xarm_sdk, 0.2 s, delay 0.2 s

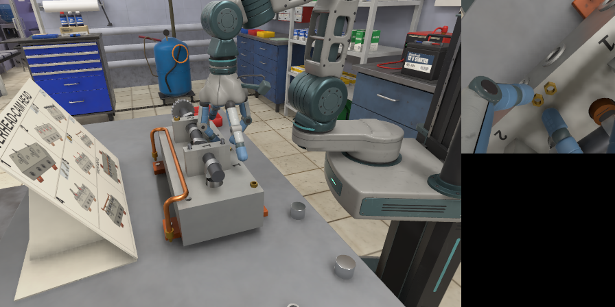R 454 112 122, 0 0 -100, 93 38 0, 20, tips 0 -20 158, 124 0 138, 0 19 158, -124 0 138. Base. Camera 386 738 413, 8 -88 -47, -100 -8 -3
arm.set_servo_cartesian([454.2, 111.6, 122.0, 179.7, 0.0, 112.2])
arm.set_gripper_position(106)
arm.move_thumb(0.0, -19.7, 157.5)
arm.move_index(123.7, 0.0, 138.4)
arm.move_middle(0.0, 19.3, 157.5)
arm.move_ring(-124.3, 0.0, 137.8)
base.move(0.0, 0.0, 0.0)

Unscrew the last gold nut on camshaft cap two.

arm.set_servo_cartesian([454.3, 110.7, 179.3, 179.6, 0.0, 111.2])
arm.set_gripper_position(109)
arm.move_thumb(0.0, -19.9, 157.6)
arm.move_index(124.0, 0.0, 137.7)
arm.move_middle(0.0, 19.7, 157.7)
arm.move_ring(-124.5, 0.0, 138.2)
base.move(0.1, 0.0, 0.0)
